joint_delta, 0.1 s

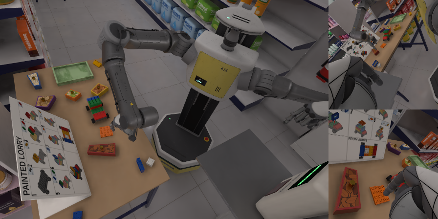R joints 101 49 -106 93 -93 95 -32, 589 -233 113, 1 0 -100, 4 -100 0, 51, tips 11 5 134, 16 97 135, 7 47 80, -11 43 71. L joints -35 86 89 131 145 -94 -16, 271 398 378, 0 1 -100, -42 91 1, 55, tips 11 -2 134, 16 -100 136, 7 -47 80, -11 -44 71. Torso joints 614. Base. Camera 923 55 867, -60 -20 -77, -49 86 16

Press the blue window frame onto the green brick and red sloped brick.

R478404520377571547583503t499498500i500501500m500500500r500500500 L500500500500501500500499t500499500m500500500r500500499 B500500500
